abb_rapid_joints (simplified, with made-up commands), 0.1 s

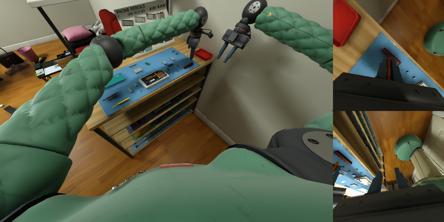R joints 62 78 -54 111 -63 95 -80, 614 -456 157, -20 46 -86, -91 -41 0, 34. L joints 86 -11 -85 61 83 -92 -55, 798 -366 80, 0 -1 -100, -81 59 -1, 12. Torso joints 579. Base. Camera 131 -25 505, 54 -13 -83, -24 -97 0
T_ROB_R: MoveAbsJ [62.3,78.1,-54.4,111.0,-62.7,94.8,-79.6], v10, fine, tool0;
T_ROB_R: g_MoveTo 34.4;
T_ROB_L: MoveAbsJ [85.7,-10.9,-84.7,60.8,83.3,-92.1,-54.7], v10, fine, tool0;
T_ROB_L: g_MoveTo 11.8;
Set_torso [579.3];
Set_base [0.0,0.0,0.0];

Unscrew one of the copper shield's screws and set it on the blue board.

T_ROB_L: MoveAbsJ [85.6,-10.9,-84.7,60.7,83.2,-92.1,-54.7], v20, fine, tool0;
T_ROB_L: g_MoveTo 0.2;
Set_base [0.1,-0.1,0.0];
